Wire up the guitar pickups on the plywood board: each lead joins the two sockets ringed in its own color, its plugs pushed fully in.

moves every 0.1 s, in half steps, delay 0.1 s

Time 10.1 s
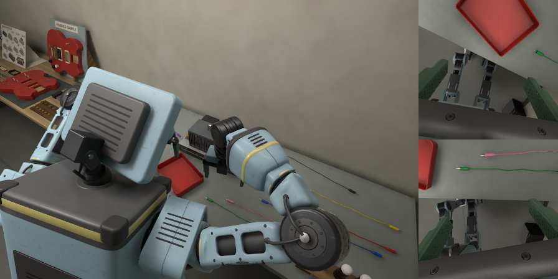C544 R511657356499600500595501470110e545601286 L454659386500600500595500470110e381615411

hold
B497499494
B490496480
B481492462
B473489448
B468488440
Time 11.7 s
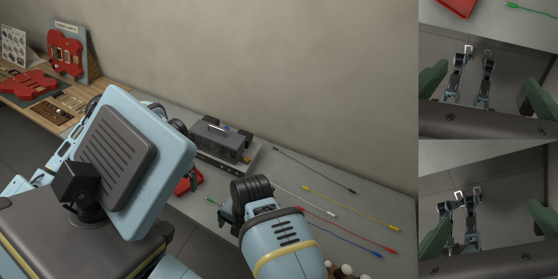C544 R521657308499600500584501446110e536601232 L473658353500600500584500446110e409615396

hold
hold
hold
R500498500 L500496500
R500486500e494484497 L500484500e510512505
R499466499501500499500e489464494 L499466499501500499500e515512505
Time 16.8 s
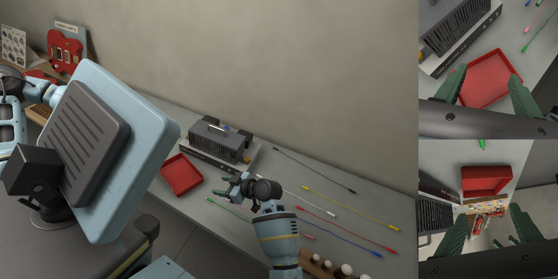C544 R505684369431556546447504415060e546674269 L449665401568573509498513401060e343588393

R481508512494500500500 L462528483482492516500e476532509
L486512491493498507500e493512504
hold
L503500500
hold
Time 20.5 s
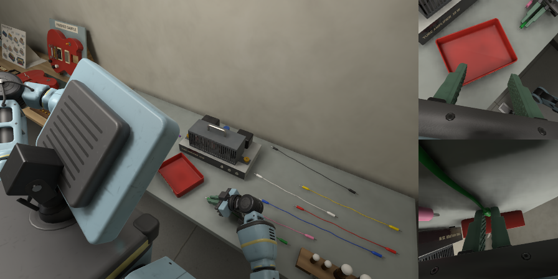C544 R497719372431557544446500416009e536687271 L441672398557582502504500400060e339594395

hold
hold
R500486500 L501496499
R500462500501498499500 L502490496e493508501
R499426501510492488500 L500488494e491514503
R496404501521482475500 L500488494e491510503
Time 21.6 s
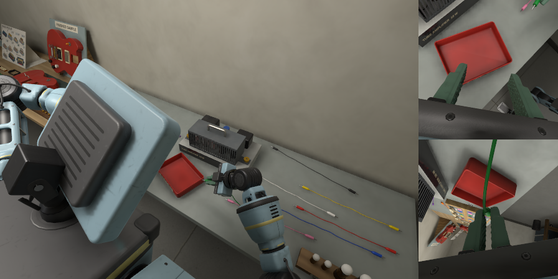C544 R496682374443570544487545411009e545673279 L442666395557582502504500400060e336597395

R491374508536448445500 L502480490e497504500
R490372510532444443500 L502478490e494504500
R488374511529444443500 L503478489e497502500
R485380514528442444500 L502480490500498500500e499504501
R484384518525438444500 L502480490e499506501
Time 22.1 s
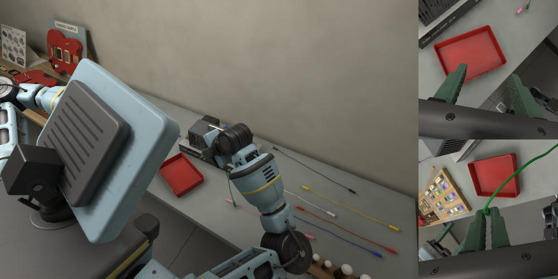C544 R493647377462582543556557440009e547649297 L442660392557582503504500400060e335598395

R478392523521436443500 L503482492e499504501
R472402529518436443500e458384552 L502486493e499506501
R469406534516434444500e452376539 L502484493e499506501
R469416534513436447500e448380526 L500488492e498510504
R473432530510446455500e448406521 L500488494e497508503
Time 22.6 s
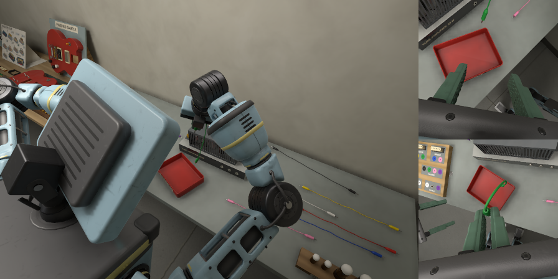C544 R486620385482590540598521496009e537619313 L443656390557582503505500400060e335599396

R479448525507458466500e456430514 L502490496e500506503
R488474514502476482500e474464508
Re493484498
R503500500 L500500500
hold
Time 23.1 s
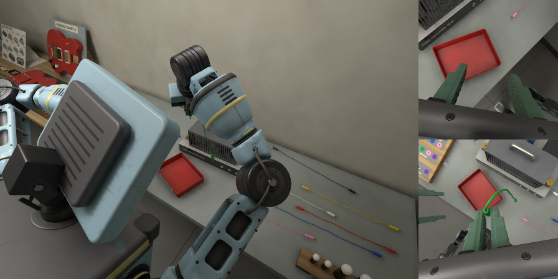C544 R483611389491592539598500522009e527603316 L443654389557582503505500400060e335601396

hold
hold
R499500501
hold
hold
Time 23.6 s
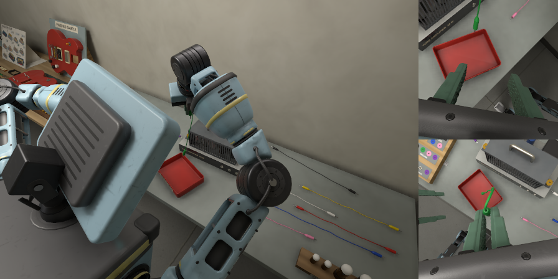C544 R483611389491591539598500522009e527603316 L443654389557582503505500400060e334601396

hold
R500502500
hold
hold
B501501501
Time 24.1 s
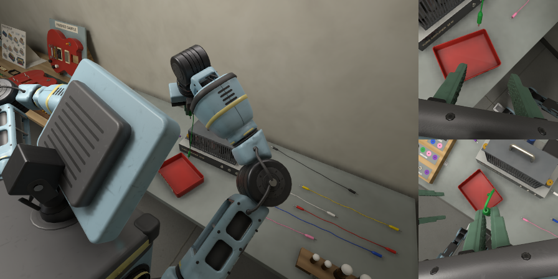C544 R483611389491591539598500522009e527603316 L443654389557582503505500400060e334601396

B502505504
B504510509
B507516515
R496500504 B509521519
B511525523
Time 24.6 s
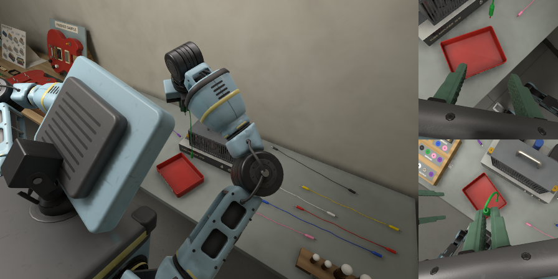C544 R477611395490591539597500525009e524603322 L437654394557582505508500400060e329601398

B512529527
B513532530
B514534532
B515536533
B516537534
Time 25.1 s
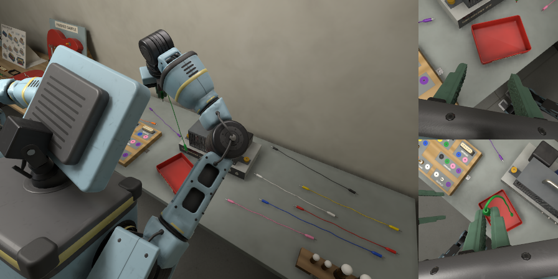C544 R453611416486591538594500535009e509603347 L413654411556582511519500402060e308601402

B516537534
B515537534
B514535532
B514533531
B513530528
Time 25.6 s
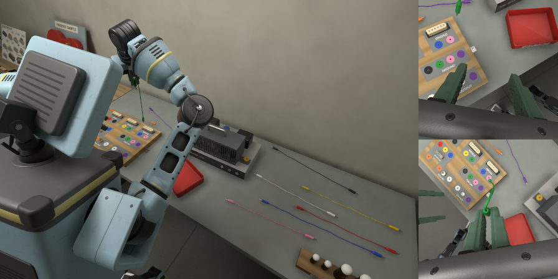C544 R423611437481592536588500547009e488603376 L384654427555582518531500405060e281601405

B511526524
B509522520
B507517516
B506512512
B503507507
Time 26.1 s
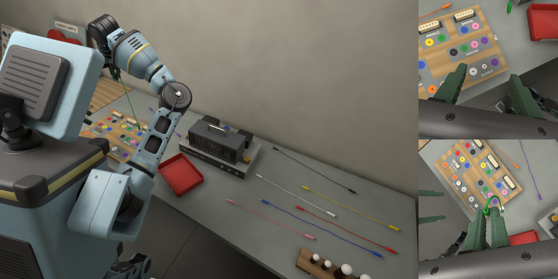C544 R403611448478592534585500553009e471603394 L365654435553582522538500408060e262601405

hold
hold
hold
hold
hold
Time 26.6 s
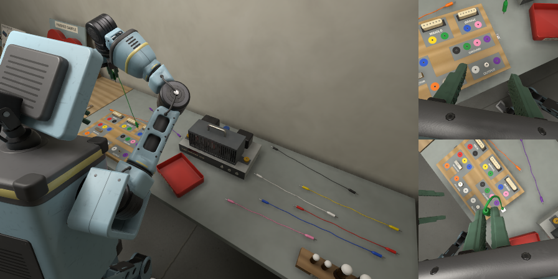C544 R402611449478591534584500554009e468603396 L364654435553582523539500408060e260601404

hold
hold
hold
hold
hold
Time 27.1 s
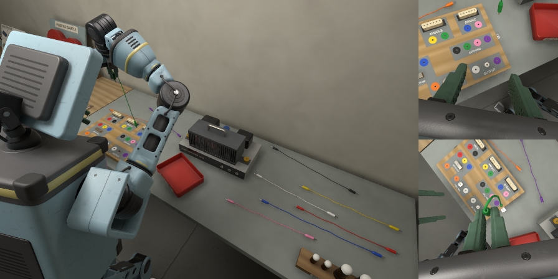C544 R401611449478591534584500554009e468603396 L364654435553582523539500408060e260601404

hold
hold
hold
hold
hold
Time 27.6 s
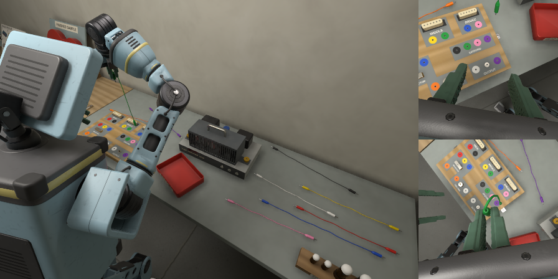C544 R401611449478591534584500554009e468603396 L364654435553582523539500408060e260601404

hold
hold
hold
hold
hold
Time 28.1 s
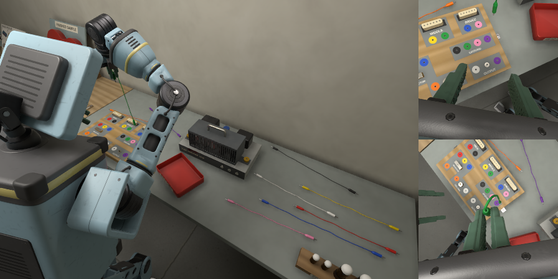C544 R401611449478591534584500554009e468603396 L364654435553582523539500408060e260601404

hold
hold
hold
hold
hold
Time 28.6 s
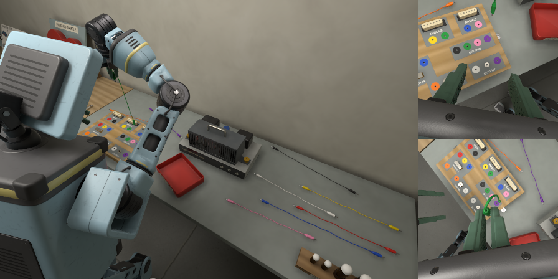C544 R401611449478591534584500554009e468603396 L364654435553582523539500408060e260601404

hold
hold
hold
hold
hold
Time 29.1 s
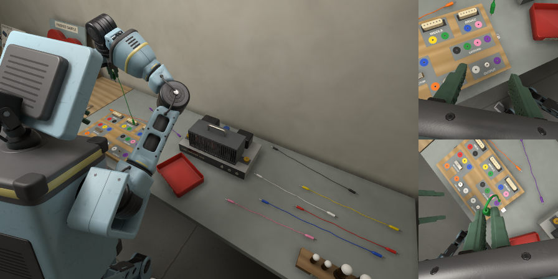C544 R401611449478591534584500554009e468603396 L364654435553582523539500408060e260601404

L521512511500500500490e519508523
L543526523e541510544
L567540534
L581546543
L589548546
